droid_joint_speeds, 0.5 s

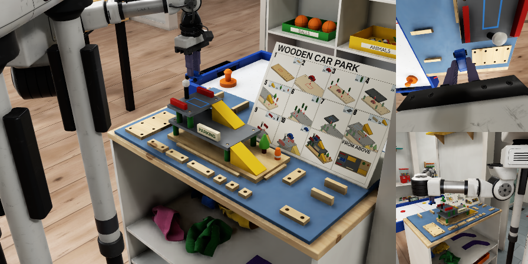R joints -20 91 85 94 -92 -95 45, 721 -247 187, 0 0 -100, -87 49 0, 21. Torso joints 667. Base. Camera -668 -538 757, 85 18 -49, 18 -98 -4

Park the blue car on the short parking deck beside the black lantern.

[0.03, 0.17, -0.20, 0.39, -0.26, -0.11, -0.27, 1.00, -0.002, 0.000, 0.000, 0.000]
